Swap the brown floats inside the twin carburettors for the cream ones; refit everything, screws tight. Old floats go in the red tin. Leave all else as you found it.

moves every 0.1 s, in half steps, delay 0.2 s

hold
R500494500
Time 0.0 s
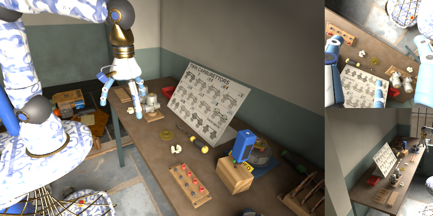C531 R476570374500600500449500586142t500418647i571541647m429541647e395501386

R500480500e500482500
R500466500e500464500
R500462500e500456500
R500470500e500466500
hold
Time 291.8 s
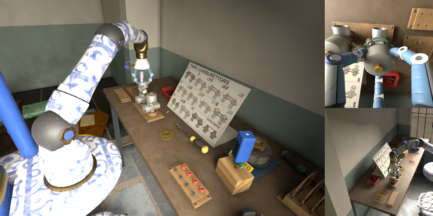C531 R475603488500600499487501599050t500467645i528516646m471517646e457527410

R500498500500446500500
R502498499500448500500
R499498498500448500500
R500500500500446500500
R500500500500450500500
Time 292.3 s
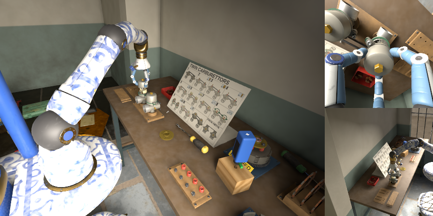C531 R475602488500600500440500580050t500467645i528516646m471517646e459527409

R500498500500458500500
R500498500500468500500
R500500500500478500500
R499500498500488500500
hold
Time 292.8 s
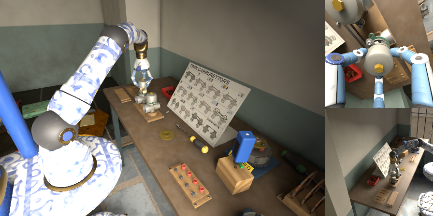C531 R475602489500600500416500554050t500467645i528516646m471517646e461528409

hold
hold
R500508500
R500518500498500501500
R500522500
R500520500
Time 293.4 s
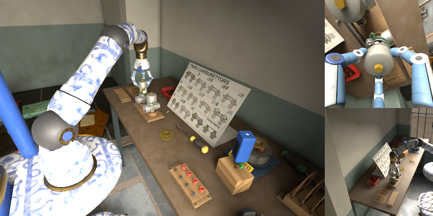C531 R475604488500600500415500552050t500467645i528516646m471517646e461529409

R500518500
R500518500
R500510500
hold
Rm533478481
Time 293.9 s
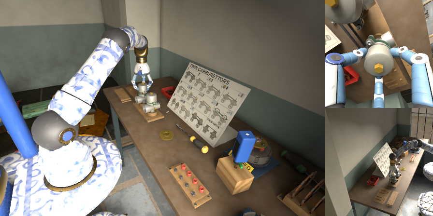C531 R475609488500600499415501552050t500467645i528516646m471517646e462530410

hold
R500500500
R499502498
R499504498
R500504500
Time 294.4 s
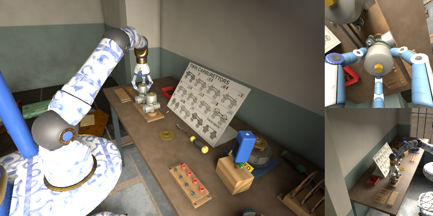C531 R475609488500600499415501552050t500467645i528517646m471516646e462530410

R500506500
hold
R499504498
Ri468480482m533479481
hold
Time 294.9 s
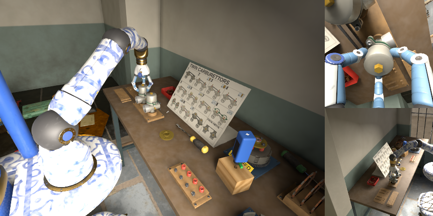C531 R475611488500600499415501552050t500467645i528517646m471516646e462530410

hold
R502502499
R502506499
R500508500
R500506500
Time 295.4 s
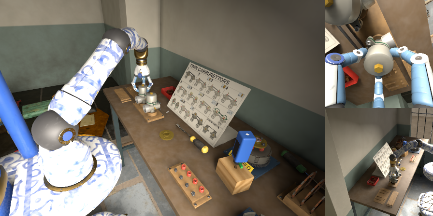C531 R475612488500600499415501552050t500467645i528516646m471516646e462530410

hold
R500502500
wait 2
Rt500514496i482489493m518488493
Rt500499500i499500500m501500500
Ri501500500m499500500
Rt500499500i501501500m499501500
Rt500499500i501501500m499501500
Rt500498500i502501500m499501500
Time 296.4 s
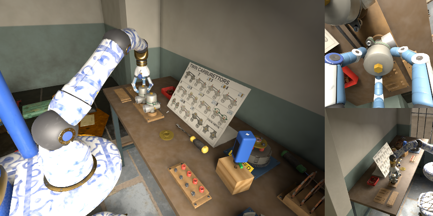C531 R475613488500600499415500552055t500464646i530517646m469517646e462531411

Rt500491500i509505500m492505500
Rt500490500i509505500m492505500
Rt500493500
hold
Rt500500501
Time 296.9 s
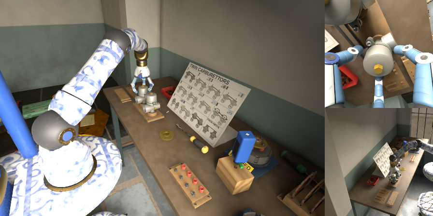C531 R475613488500600499415501552074t500454646i538522646m461522646e462531411

Rt500500501
R500492500
R500478500
R500464500
R499452498
R499452498
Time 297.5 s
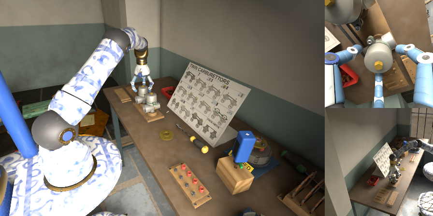C531 R475609488500600499415501552075t500454647i539523646m460523646e462530410

R500464500
R500480500
R500492500
hold
hold
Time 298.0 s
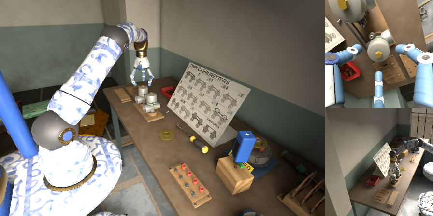C531 R475600488500600499415501552075t500454647i539523646m460523646e461528409

R503498495500512500500
R507498488500528500500
R511498478500550500500
R515498473502570499500
R519498466502584499500
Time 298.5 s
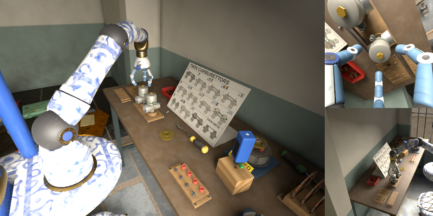C531 R476600486500600499428501569075t500454647i539523646m460523646e461525407

R521498463500592500500
R521498463500596500500
R521496463500596500500
R520496461500596500500
R520498461500596500500
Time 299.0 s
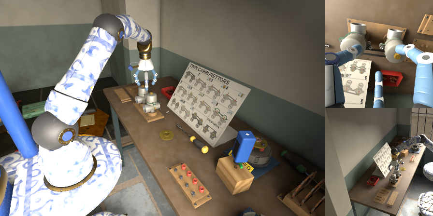C531 R482600476500600500505500600075t500454647i540523646m460523646e458517400

R521498463500594500500
R519496466500592500500
R517498470500578500500
R514498475500562500500
R510498483498540501500
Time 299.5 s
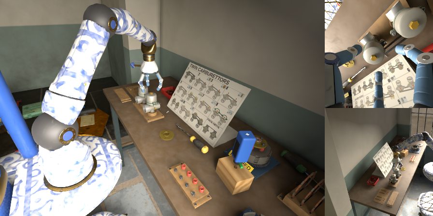C531 R487599467500600500579500562075t500454647i540523646m460523646e455512395

R504500491498522501500
R501500496499510498500
hold
hold
hold
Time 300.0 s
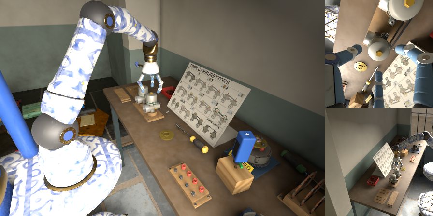C531 R489599464501600500590500543075t500454647i540523646m460523646e454511394

R502516499
R502534499
R501540502
R500540500
R499536498
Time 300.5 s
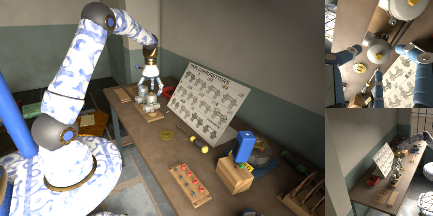C531 R489605464501600500590500544075t500454647i540523646m460523646e455512396

R500530500
R500516500
R500504500
hold
hold
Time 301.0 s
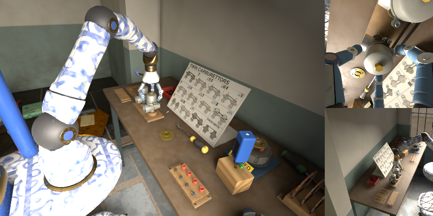C531 R489611464501600500590500544075t500454647i540523646m460523646e456514398

Rt500506500i495497501m505497501
Rt500511500i491495501m509495501
Rt500512499i490494500m510494500
Rt500502500i498499500m502499500
Rt500510497i487493496m513493496
Rt500523492i473484487m528484487
Rt500534484i460477475m540477475
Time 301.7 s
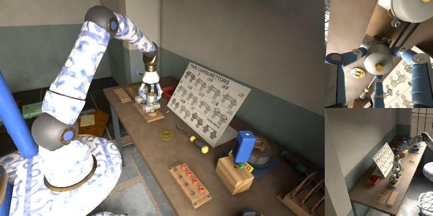C531 R489611464501600500590500544057t500464647i531518647m468518647e456514398

Rt500533484i461478475m540477475
Rt500531485i464479478m538479477
R500496500t500529487i465480480m536480479
R500494500t500528488i466481481m535481480
R500492500t500527488i467481481m534481481
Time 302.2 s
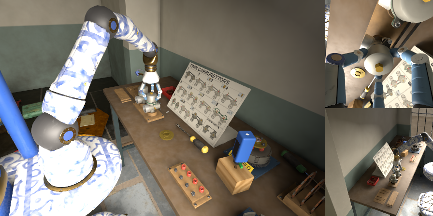C531 R489611464501600500590500544050t500468645i528516645m471517646e456514398

R500490500t500527489i467481482
R500488500t500526489i468481482
R500488500m534481482
R500490500i468482483
R500492500m533481482
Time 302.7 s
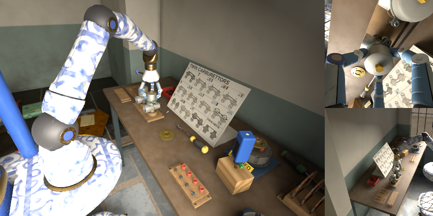C531 R489609464501600500590500544050t500468645i528516645m471517646e455513397

hold
hold
hold
R499490496502494499500
R500478494504490499500
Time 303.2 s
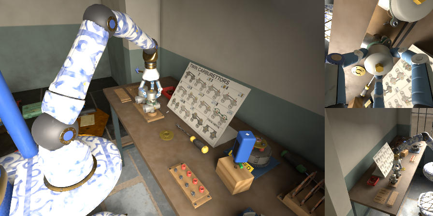C531 R489608464501600500590500544050t500468645i528517645m471517646e455513397

R500464494504490499500
R499458490502492499500
R493466467
R483480440
R477496417
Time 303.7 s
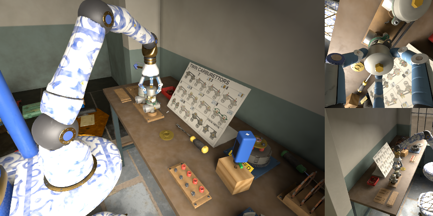C531 R488600460501600502586498550050t500468645i528517645m471517646e453508390

R476514405
R475538409
R477558419
R482572434
R485578448
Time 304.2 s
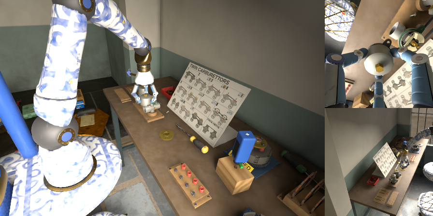C531 R482606437502600503587497550050t500468645i528517645m471517646e447499376

R491574467
R495566481m534482482
R497562490
R499558498
R500548500
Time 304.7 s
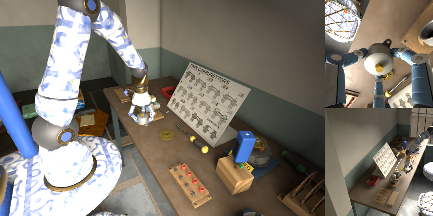C531 R479626429501600502587498550050t500468645i528517646m471517646e451502381

R500536500
R500524500
R500516500
R500508500
hold
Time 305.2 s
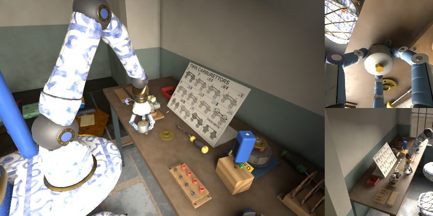C531 R479636429501600502587498550050t500468645i529517646m471517646e455506387

hold
R500500500t500520493i475486489m526486488
Rt500507498i491495497m509495497
Rt500499500i500500501m500500501
Rt500499500i501500500m499500500
Rt500498500i501500500m499500500
Rt500498500i501501500m499501500
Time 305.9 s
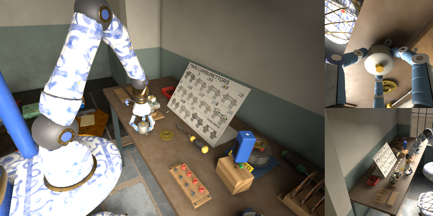C531 R479636429501600502587498550054t500466646i530518646m469518647e455506387

Rt500494500i505503500m496503500
Rt500490501i510506500m491505500
Ri508505500m493504500
Ri505503500
Rt500498500
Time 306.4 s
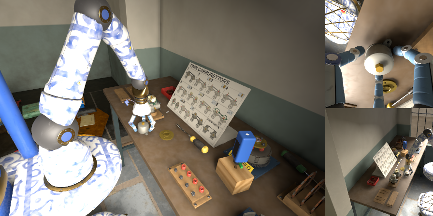C531 R479636429501600502587498550072t500456647i538522646m462522646e455506387

hold
R500496500
R500486500
R500472500
R499458498
R499450498
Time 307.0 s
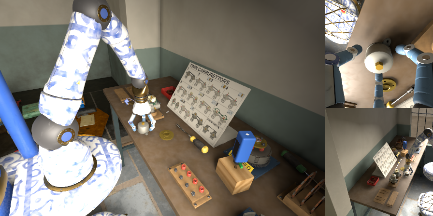C531 R479633429501600502587498550075t500454647i540523646m461523646e453505385

R500448500
R500450500
R500462500
R500474500
R500488500
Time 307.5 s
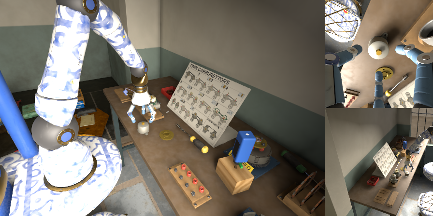C531 R479620429501600502587497550075t500454647i540523646m461523646e448500377

R500496500
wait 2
Rt500521500i487492501m483510500
Rt500517503i490494503
Rt500523498i482489496m479512497
Rt500525494i481489494m479512494
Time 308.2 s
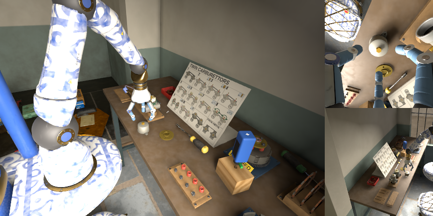C531 R479618429501600502587498550070t500465647i534520647m453528647e448499376

Rt500526492i481489493m479512493
Rt500523492i485491495m481511492
Rt500518492i486492494m485508493
Ri486492493m489506494
Ri486491493m492505496
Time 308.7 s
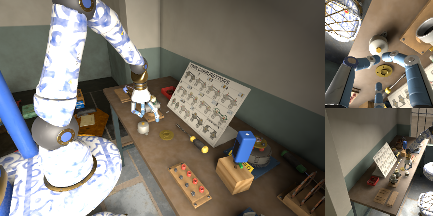C531 R479618429501600502587498550052t500500640i510506641m423545639e448499376

Rm493504496
Ri486490491m494504496
Ri485489490m494503496
R500498500501498502500m494503496
R499498498501492502500t500507495m494503496
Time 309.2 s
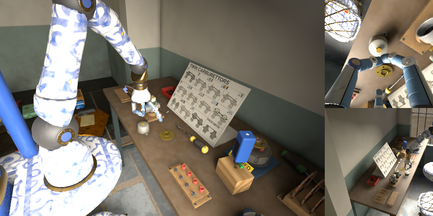C531 R479618429501600502587498550062t500502640i509507642m410552633e448499376

R498496499498484501500m494503495
R493494498495472504500
R490494494493462506500m498502498
R488492493491452507500
R488490493492446508500m499501499
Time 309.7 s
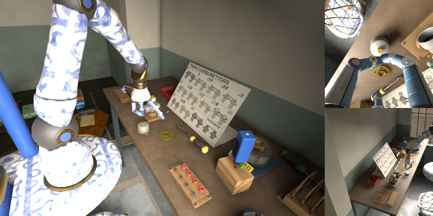C531 R478617428498600499575502567067t500502640i509507642m404555628e449499376

R488490493493444510500
R488490493493442510500
R486490494493442512500
R486490494494444514500
R487490491494444514500
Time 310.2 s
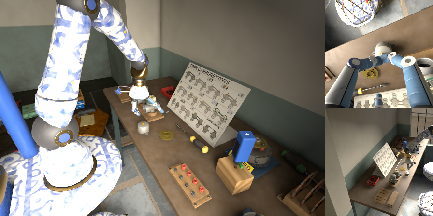C531 R474615426492599490529512595068t500502640i509507642m402557627e451500376

R487490491494444516500
R486490494497446518500
R488490495497450518500
R490492494498458515500
R492494494499468511500
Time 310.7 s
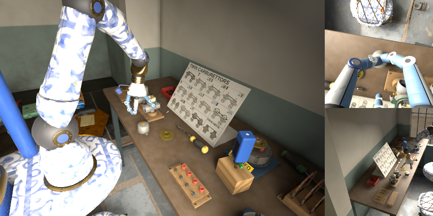C531 R470612424485597480477517596068t500502640i509507642m402557627e454501377

R495496497500478506500
R496498499499488504500
hold
hold
R507502510500500500500
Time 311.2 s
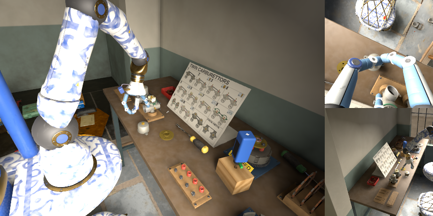C531 R469611423483596476458515590068t500502640i509507642m402557627e455502377

R515506523
R517508524
R516506520
R513504515e517512508
R511502509
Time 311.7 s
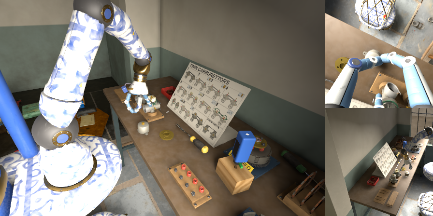C531 R472612428483595476458515590068t500502640i509507642m402557627e458505381

R507500504
R504498501
R505498503
R505500503
hold
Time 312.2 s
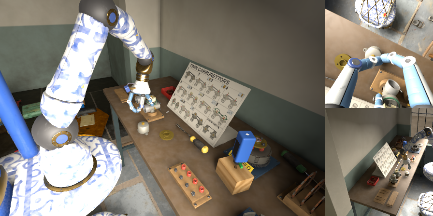C531 R474612429483596476458515590068t500502640i509507642m402557627e460506382

hold
R492490494
R485478492499504502500
R484460500495510504500
R487446514493514506500
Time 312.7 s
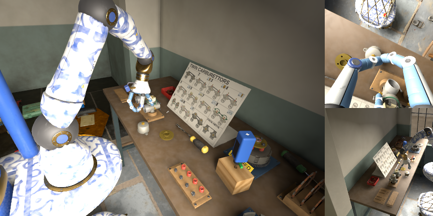C531 R473610428482595476459515590068t500502640i509507642m403556627e459505380

R487440528492516508500
R487444541489520511500
R489460563489524513500
R492474583490526515500
R492480590490526515500
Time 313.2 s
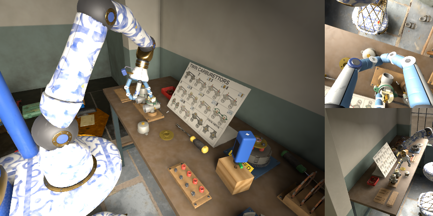C531 R469596438470591472474520594068t500502640i509507642m403556627e460508385

R493484587489524513500
R494496576491520513500
R497510563493518510500
R501526541494514508500
R502540522496508507500
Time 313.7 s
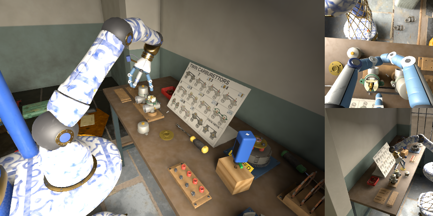C531 R467594459454584472491527596068t500502640i509507642m403556627e467525402

R503540512499504504500
R502532506501502502500
R500526500
R499522498
R500512500
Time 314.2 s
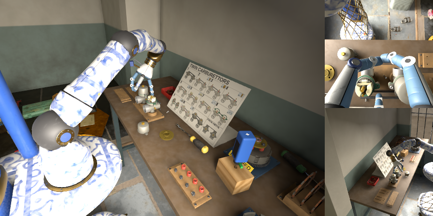C531 R467603463450582472494529595068t500502640i509507642m403556627e470532406

hold
hold
R495500497
R492502494
R494502493
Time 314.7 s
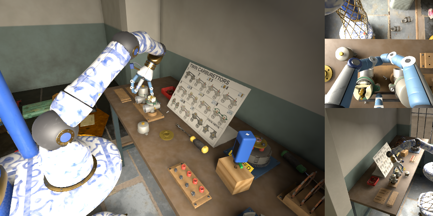C531 R467604462450582472494529596068t500502640i509507642m403556627e470532406

R495500497
R495500497
hold
R498498499
hold
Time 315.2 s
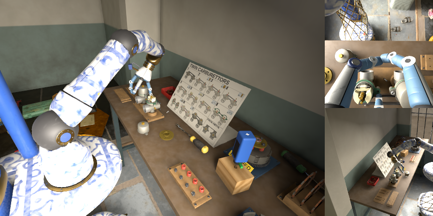C531 R465605461450582472494529596068t500502640i509507642m403556627e469530406

hold
hold
R513490501500494500500
R527480501501486498500
R540474493503472497500
R548472485507458496500
